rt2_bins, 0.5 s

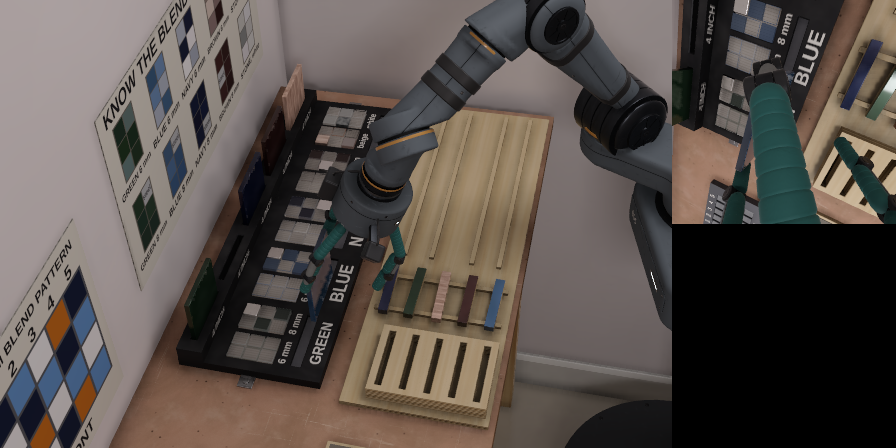R 612 39 125, 35 -11 -93, -69 -70 -18, 117. Base. Camera 562 1156 1309, 3 -71 -70, -100 2 -6

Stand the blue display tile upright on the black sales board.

0 193 62 128 127 128 130 34 128 128 128
